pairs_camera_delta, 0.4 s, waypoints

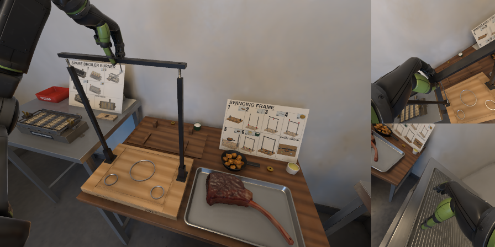R 600 379 178, 0 79 61, 36 -57 74, 96, tips 15 -12 123, 21 106 124, 4 106 125, -13 107 122, -28 104 102. L -211 -197 473, 3 76 64, -23 63 -74, 17, tips 15 -34 126, 22 -66 128, 4 -66 128, -10 -41 66, -21 -39 60. Base. Head 16 37. Camera 1441, 0 -80 -60

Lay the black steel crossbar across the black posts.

R: position x=+0 y=+0 z=+0 thumb thumb_x=+0 thumb_y=+0 thumb_z=+0 index index_x=+0 index_y=+0 index_z=+0 middle middle_x=+0 middle_y=+0 middle_z=+0 ring ring_x=+0 ring_y=+0 ring_z=+0 | L: position x=+0 y=+4 z=+4 rotation rx=+0.4 ry=+0.3 rz=-0.3 grip=-15 thumb thumb_x=-1 thumb_y=-19 thumb_z=-7 index index_x=-1 index_y=+9 index_z=-2 middle middle_x=+1 middle_y=+13 middle_z=-5 ring ring_x=+0 ring_y=+0 ring_z=-1 little little_x=+0 little_y=+0 little_z=+0 | base forward=+0 left=+0 turn_left=+0.0 | head pan=-0.1 tilt=+0.0
